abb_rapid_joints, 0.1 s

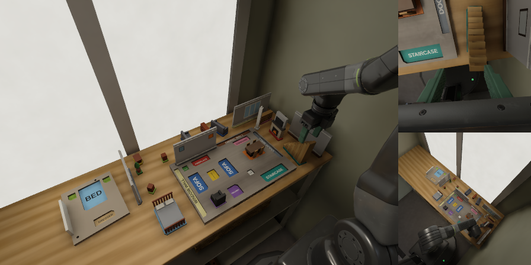R joints 26 23 103 0 54 -19, 375 -229 165, 0 0 -100, -14 -99 0, 58. Torso joints 445. Base. Camera 130 400 731, 60 -38 -70, -55 -84 -2
MoveAbsJ [26.4,23.2,103.0,0.0,54.0,-18.5], vmax, fine, tool0;
g_MoveTo 58.0;
Set_torso [444.6];
Set_base [0.0,0.0,0.0];

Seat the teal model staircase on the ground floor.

MoveAbsJ [27.8,25.3,99.9,0.0,55.0,-17.9], vmax, fine, tool0;
Set_base [0.0,0.1,0.0];
